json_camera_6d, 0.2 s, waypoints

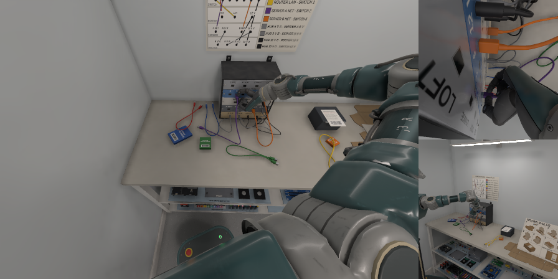R 127 -206 708, -82 -40 41, 1 71 70, 0, tips 15 36 106, 18 56 109, 7 45 63, -10 43 56, -22 42 51. Base. Camera 633, 0 -58 -82
{"arm": {"position": [0.127, -0.206, 0.708], "rotation": [0.572, -0.577, 0.583, 0.005, 0.713, 0.701], "gripper": 0.000, "thumb": [0.015, 0.036, 0.106], "index": [0.018, 0.056, 0.109], "middle": [0.007, 0.045, 0.063], "ring": [-0.010, 0.043, 0.056], "little": [-0.022, 0.042, 0.051]}, "base": [0.000, 0.000, 0.000]}

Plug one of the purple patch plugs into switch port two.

{"arm": {"position": [0.127, -0.210, 0.709], "rotation": [0.574, -0.573, 0.585, 0.003, 0.716, 0.698], "gripper": 0.000, "thumb": [0.021, 0.059, 0.090], "index": [0.025, 0.032, 0.089], "middle": [0.007, 0.045, 0.062], "ring": [-0.010, 0.043, 0.056], "little": [-0.021, 0.042, 0.051]}, "base": [0.000, 0.000, 0.000]}
